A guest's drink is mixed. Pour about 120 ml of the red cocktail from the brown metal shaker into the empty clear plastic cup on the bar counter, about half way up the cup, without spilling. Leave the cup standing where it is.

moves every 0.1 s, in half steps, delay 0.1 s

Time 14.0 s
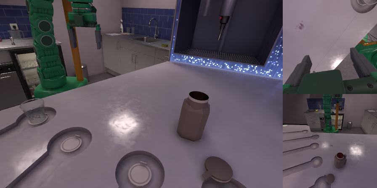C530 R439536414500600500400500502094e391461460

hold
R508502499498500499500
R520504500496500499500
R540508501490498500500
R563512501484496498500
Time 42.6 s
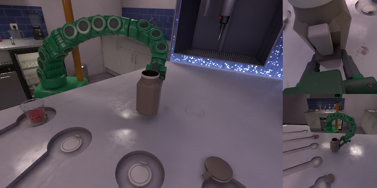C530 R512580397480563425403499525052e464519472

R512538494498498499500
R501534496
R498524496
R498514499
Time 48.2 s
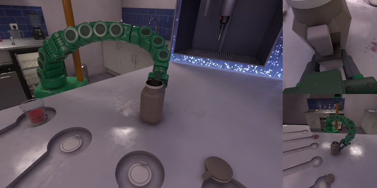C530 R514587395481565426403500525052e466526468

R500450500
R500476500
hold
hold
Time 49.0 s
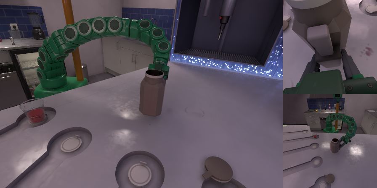C530 R512577395480564426403500526052e465520469

R414482499499522502500
R397488498499526502500
R393492500500528500500
R388490501500530500500
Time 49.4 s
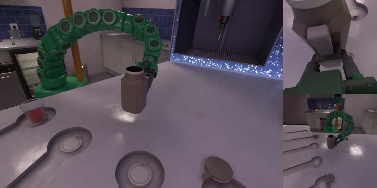C530 R493575395469564430409500541052e458512471

R392490502503530500500
R394488503507530498500
R392484505511530493500
R394482506512530491500e438438472
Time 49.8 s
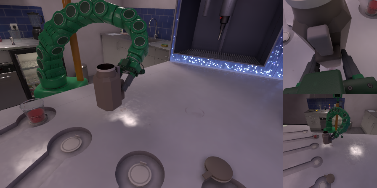C530 R470574396457569442420500560052e449503471

R401472506514528488500e430432466
R408474507517526485500e423438465
R418468504518524481500e417438463
R425466505519522479500
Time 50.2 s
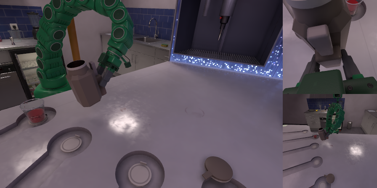C530 R449569397456580460433501574052e434489464

R432468505519520479500
R438464502518518476500
R442466500517514475500
R443466498517512472500
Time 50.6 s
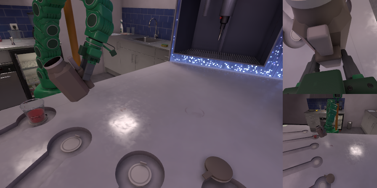C530 R434563399468592478444500583052e413477455

R447470499517512472500
R452474500518510474500
R459480501518506474500
R464492500518504471500
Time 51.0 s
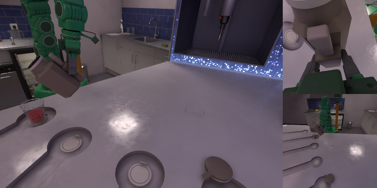C530 R424557399488599492451501587052e389469448

R474508500518502471500
R483518499518500471500
R490526497517500472500e413534445
R491526498517500472500e418540449
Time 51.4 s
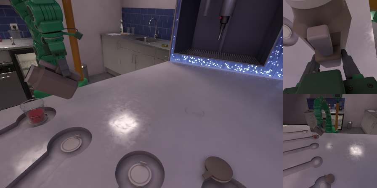C530 R419560399512599506451500587052e366470438

R493514499515500474500
R492500494513502477500
R492494494509500482500
R494492495508500486500
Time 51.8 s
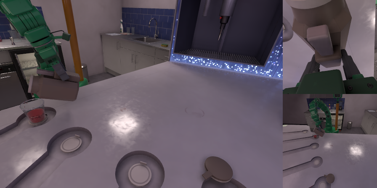C530 R418564398531594517452500588052e350478429

R494492495505500491500
R495494496502500494500
R498496499501500498500
hold
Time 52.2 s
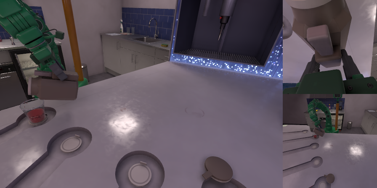C530 R416563398537591520451500587052e343482426

R500498500
hold
R497496500501500498500
R494492498505500491500
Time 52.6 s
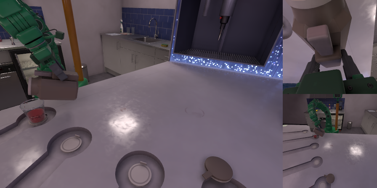C530 R417563398537591520451500587052e344482426

R491486498508500486500
R488484499511500483500
R487484497511500483500
R487486497510500485500
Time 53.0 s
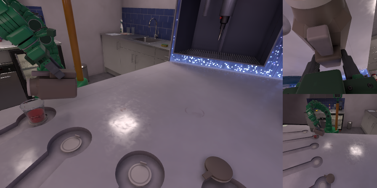C530 R415560397547585526451500587052e336486424

R490488497507500488500
R494490498503500492500
R496492499501500496500
R498494499502500497500
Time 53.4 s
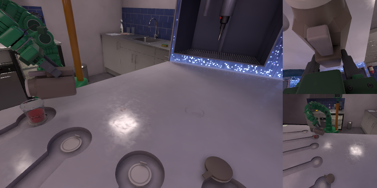C530 R413558397553580529451500587052e329490422

hold
hold
R498498499
hold
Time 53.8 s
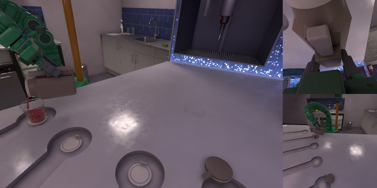C530 R413558397554579530451500587052e329491421

hold
hold
hold
hold
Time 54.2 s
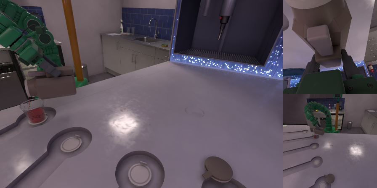C530 R413558397554579530451500587052e329491421

hold
hold
R498496499
R498496499501500498500
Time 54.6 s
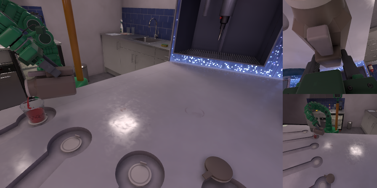C530 R413558396554579530451500587052e329491421

R500498500
R503502502496500505500
R508506506492500514500
R514506508488500521500
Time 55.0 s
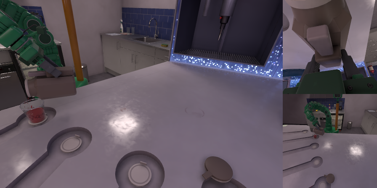C530 R413559397552581529451500587052e329490421

R517504511483500528500
R519496512481500531500
R515488510483500532500e580450540
R514478508483500532500e582454541
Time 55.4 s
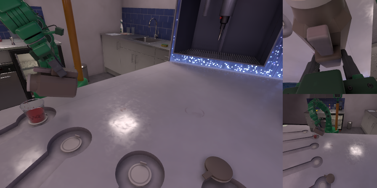C530 R417559399533593518452500588052e344479428

R515474507484498530500e585456546
R520478503481498531500
R527486501481500531500
R533496500481498531500
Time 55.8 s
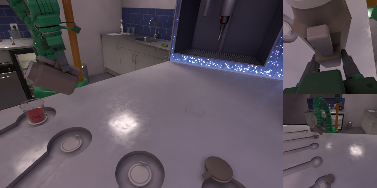C530 R420555400509599505451500587052e363470438

R537506501482496529500
R542514502481494531500
R544522502481492531500
R547526501482488529500
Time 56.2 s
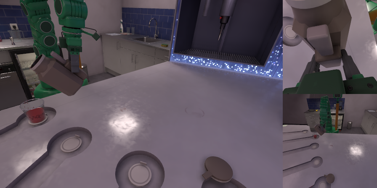C530 R429557400486599492449500586052e388468447

R550526501481488528500
R551528499479486527500
R554528499479486527500
R557526499480484525500
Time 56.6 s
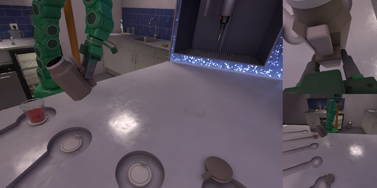C530 R439563400467591476441500580052e412476455

R562528495479482524500
R566528493479480524500
R573526494478478521500
R582526493481476518500
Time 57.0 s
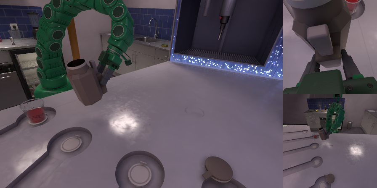C530 R454569398455579457430500572052e433488464

R592520493482474514500
R599516494483472512500
R605510493485470509500e555550515
R609506494491470505500e548542507
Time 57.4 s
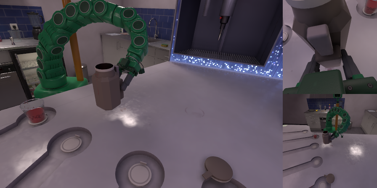C530 R475573397458567439417500556052e449503471

R606506497495472503500
R606500497497472500500
R602506496498472499500
R591514497498476499500
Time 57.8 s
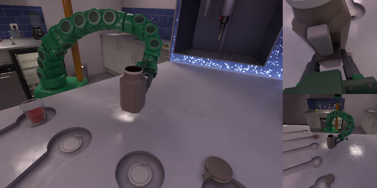C530 R499575396471565430407499538052e459512471

R572526495498480499500
R552538495498486499500
R528542497497492500500
R511540496
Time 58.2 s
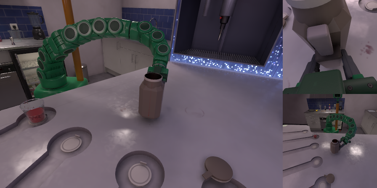C530 R513582396481565426403500525052e465521469

R501532496
R497522498
R498514499
hold
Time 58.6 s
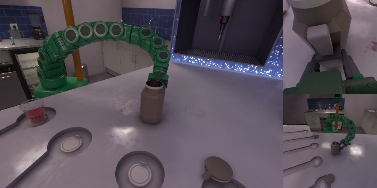C530 R514589395481564426403500524052e467526468

hold
hold
hold
hold
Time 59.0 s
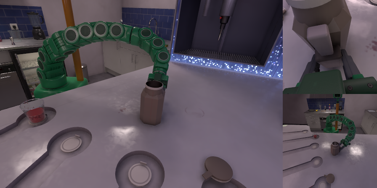C530 R514589395481564426403500524052e467527468

R498502499500500500521
hold
hold
hold
